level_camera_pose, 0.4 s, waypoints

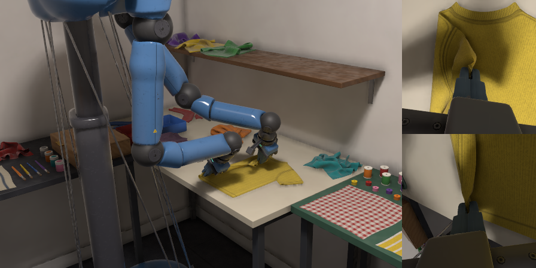R -13 736 1593, -40 73 55, 43 68 -59, 4. L 204 726 1668, -7 85 52, 51 48 -72, 3. Base. Camera 766, -2 34 94, 100 5 0
R497684648460573555543568441004 L551682667493585552551548428003 B500500500

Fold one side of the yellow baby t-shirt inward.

R497685648459571558541571443003 L551684667493584554551550430000
